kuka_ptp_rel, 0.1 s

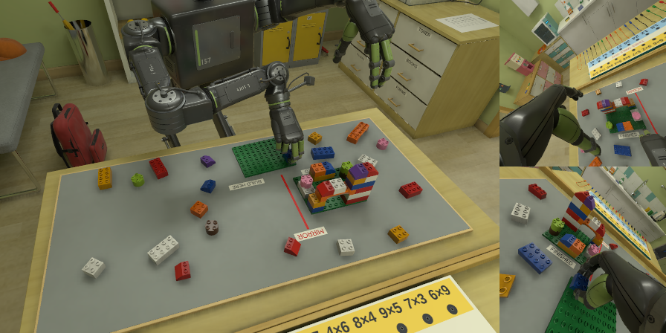R joints 84 13 -87 104 47 -99 99, 479 19 49, 1 2 -100, 98 -21 1, 25, tips 15 28 124, 24 68 125, 5 68 125, -10 43 56, -22 42 51. L joints 115 20 -78 71 -103 94 -131, 575 86 337, 0 0 -100, -100 0 0, 96, tips 15 12 123, 23 -106 124, 6 -106 125, -10 -40 66, -21 -39 60. Torso joints 307. Base. Camera 975 -443 673, -59 38 -71, 54 84 1

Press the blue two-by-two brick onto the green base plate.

R: PTP_REL {A1 -0.10, A2 0.00, A3 -0.07, A4 -0.01, A5 -0.11, A6 0.06, A7 0.04}
R: GRIP(10.6)
